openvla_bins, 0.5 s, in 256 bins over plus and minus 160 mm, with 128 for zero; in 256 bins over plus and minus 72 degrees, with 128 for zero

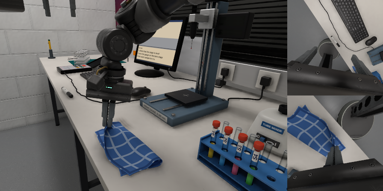R -99 72 488, -14 94 32, -99 -12 -6, 2. L -353 -348 751, -2 94 35, 98 10 -19, 110. Camera 295, 2 -94 -35

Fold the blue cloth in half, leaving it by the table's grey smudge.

128 143 142 123 152 126 11 128 128 128 128 128 128 255
